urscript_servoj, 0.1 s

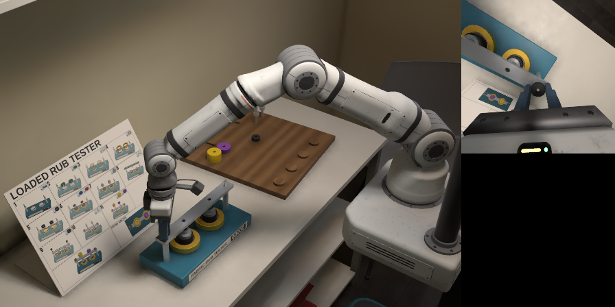R joints -47 52 75 0 53 -168, 509 483 148, 1 0 -100, -57 82 0, 29. Torso joints 537. Base. Camera -286 1307 1203, 47 -66 -58, -81 -59 1
servoj([-0.8229, 0.9088, 1.3036, -0.0047, 0.9243, -2.9242])
rq_move(188)
set_torso([0.537])
set_base([0.000, 0.000, 0.0000])

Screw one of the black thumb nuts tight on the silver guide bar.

servoj([-0.8229, 0.9131, 1.2999, -0.0053, 0.9252, -2.7234])
rq_move(210)
